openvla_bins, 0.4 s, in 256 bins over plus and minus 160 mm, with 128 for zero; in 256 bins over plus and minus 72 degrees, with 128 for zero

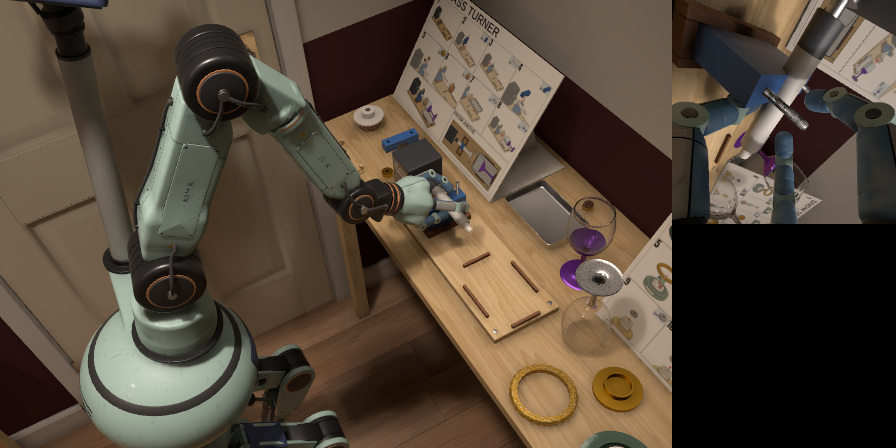R 223 -41 1327, 79 3 61, 42 -75 -51, 43, tips 0 -30 147, 25 14 146, -25 14 146. Base. Camera 1101, -13 -64 -75

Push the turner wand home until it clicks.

128 131 128 128 128 128 82 128 128 128 126 127 128 130 128 129 128 128 128
